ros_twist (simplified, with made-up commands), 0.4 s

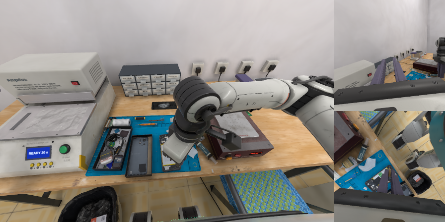R 291 -68 101, 0 0 -100, -72 69 -1, 9. L 377 345 355, 73 -68 1, -68 -73 0, 24. Base. Head -5 46. Camera 150 -7 480, 70 -6 -72, -9 -100 0

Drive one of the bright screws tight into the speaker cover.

right_twist: {linear: {x: 0.000, y: -0.001, z: -0.013}, angular: {x: 0.00, y: 0.00, z: 0.00}}
right_gripper: {position: 0.000}
left_twist: {linear: {x: 0.000, y: 0.000, z: 0.000}, angular: {x: 0.00, y: 0.00, z: 0.00}}
left_gripper: {position: 0.024}
cmd_vel: {linear: {x: 0.000, y: 0.000}, angular: {z: 0.000}}
head: {pan: 0.00, tilt: 0.00}
